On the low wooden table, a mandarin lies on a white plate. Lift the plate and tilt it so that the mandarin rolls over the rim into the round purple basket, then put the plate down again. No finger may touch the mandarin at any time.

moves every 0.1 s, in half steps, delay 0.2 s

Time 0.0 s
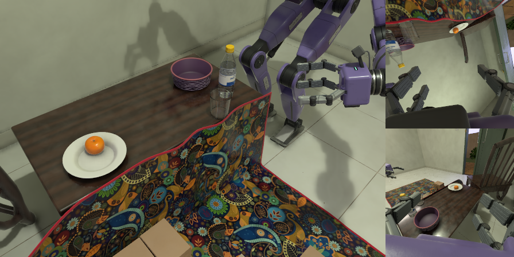C543 R462597577487525404405525520128e551604648 L570617417406525522475488404128e659613481

hold
R500506500 L500506500e508500498
R500520500e500516500 L500520500e521506493
R500536500e500530500 L500536502e527518491
R500546500e501540498 L500548500e525526492
R500550500500500500500e501542496 L500552500502500500500e521530493
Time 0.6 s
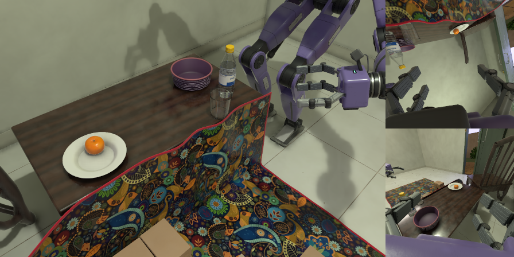C543 R462602577487526404405525520128e551607648 L570622417406525522475488404128e663615480

R500546498e501540498 L502548500e516532492
R500542500e500538500 L500542500e515532494
R500540500e500538498 L500538500e515530492
R500538500e500538498 L500536500e515530492
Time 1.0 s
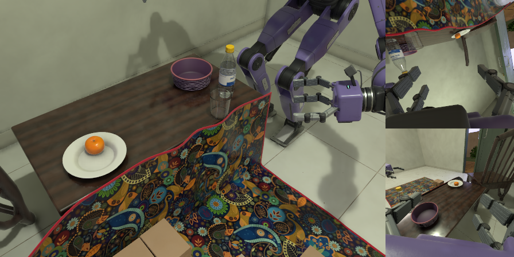C543 R462612576487526404405525520128e552614647 L570632417406525522474489404128e666620479

R500532500e500538500 L500532500498500500500e516528492
R500522500e497536503 L500520500e520524489
Le516508490
hold
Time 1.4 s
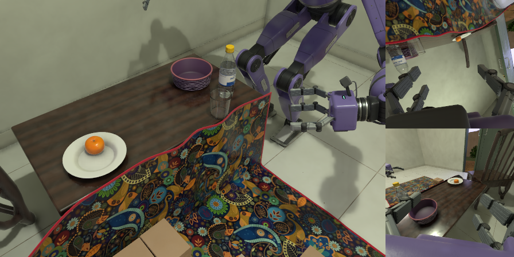C543 R462620577487526404405525520128e552623647 L570640417406525522474488404128e670627477

hold
L500504500
R500502500
L496502501498500500492
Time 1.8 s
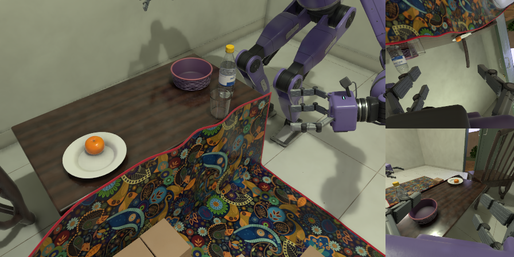C543 R462620577487526404405525520128e551625647 L570640417406525522474488404128e672628476

L484506502494500500500
L464510503485500500470
L431520505473502499500
L405528509462502497460
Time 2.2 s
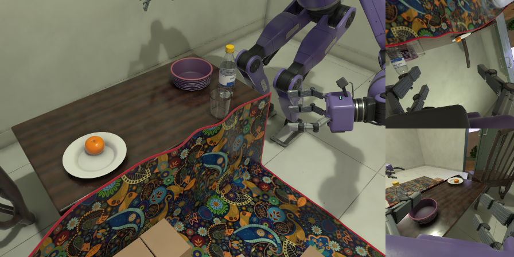C543 R462620577487526404405525520128e551625647 L568641417406526521474485405125e671628476

L391530511458502496472
L385532510458502496470
L383534509458502496500
L385534508456500497462
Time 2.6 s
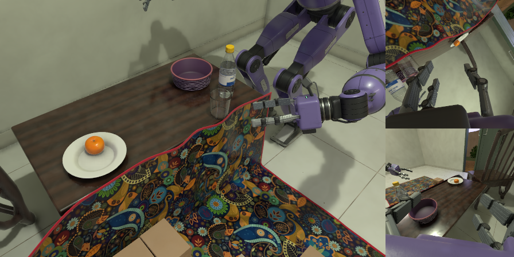C543 R462620577487526404405525520128e551625647 L546647419407533515472459413073e661633474

L385532510456500497500
L385532510458502496483
L385534508456502497500
L384536507454502497500
